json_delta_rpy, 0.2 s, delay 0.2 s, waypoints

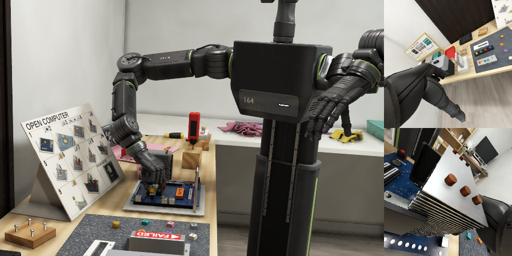R 345 -255 62, 0 1 -100, -28 96 0, 14, tips 9 21 105, 15 58 105, 6 37 59, -8 34 53, -18 34 48. L 493 294 351, 0 0 -100, -87 50 0, 81, tips 13 10 103, 18 -89 104, 3 -90 105, -11 -90 102, -24 -88 86. Base. Camera 1341 517 513, -82 -53 -20, -55 83 6

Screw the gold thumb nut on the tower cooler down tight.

{"right": {"position": {"x": 0.0, "y": 0.5, "z": 0.5}, "rotation": {"roll": 0.0, "pitch": 0.4, "yaw": -0.5}, "grip": 0.07, "thumb": {"thumb_x": -12.0, "thumb_y": 7.0, "thumb_z": 0.0}, "index": {"index_x": 12.0, "index_y": -6.0, "index_z": 0.0}, "little": {"little_x": 0.2, "little_y": 0.0, "little_z": 0.1}}, "left": {"position": {"x": 0.2, "y": 0.8, "z": -0.3}, "rotation": {"roll": 0.0, "pitch": -0.2, "yaw": 0.3}}, "base": {"forward": 0.1, "left": 0.2, "turn_left": 0.0}}
